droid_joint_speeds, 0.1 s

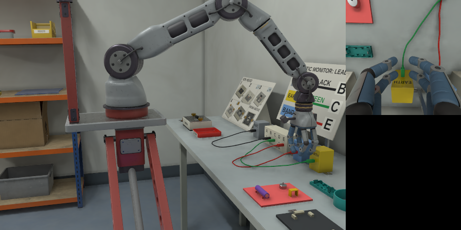R joints 110 59 83 -1 38 -110, -36 -609 85, -1 0 -100, 100 2 -1, 24, tips 19 -20 147, 18 20 147, -18 20 147, -18 -20 147. Torso joints 559. Base. Camera -1064 131 467, 95 -24 -20, -25 -97 -2

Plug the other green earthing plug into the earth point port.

[-0.04, -0.49, 0.70, 0.00, -0.21, 0.04, 0.81, 0.000, 0.000, 0.000, 0.000, 0.000, 0.000, 0.000, 0.000, 0.000, 0.000, 0.000, 0.000, 0.000, 0.000, 0.000, 0.00]
